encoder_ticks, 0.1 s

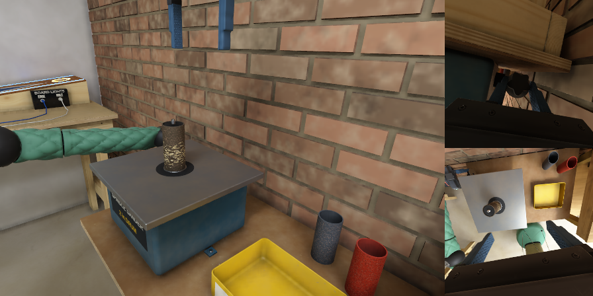R joints 119 21 -93 92 117 -97 72, 721 60 467, 0 0 -100, 0 -100 0, 110. L joints 65 44 -68 60 141 -73 90, 957 321 44, 3 -93 -38, 100 4 0, 43. Torso joints 511. Base. Camera 383 -299 460, 70 61 -36, 67 -74 3
3399,2289,996,3100,3376,950,2869,110,2783,2546,1274,2728,3653,1216,3070,43,511,0,0,2048

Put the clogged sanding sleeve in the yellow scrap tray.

3399,2289,996,3100,3376,950,2869,110,2801,2555,1268,2700,3664,1182,3061,34,511,0,0,2048
